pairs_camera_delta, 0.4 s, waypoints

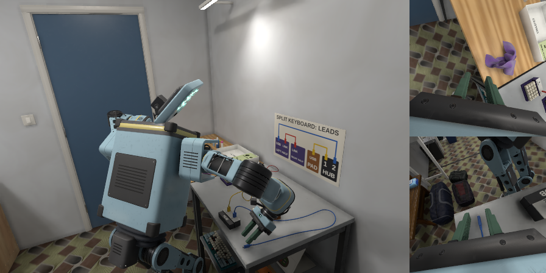R 175 418 909, -65 76 6, -24 -28 93, 34. L -230 105 1518, 33 71 62, 94 -17 -31, 34. Base. Camera 738, -7 -95 -31

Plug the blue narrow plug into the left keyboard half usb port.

R: position x=+0 y=+4 z=+1 rotation rx=+0.0 ry=+0.1 rz=-0.4 | L: position x=+0 y=+1 z=+0 | base forward=+0 left=+0 turn_left=+0.0
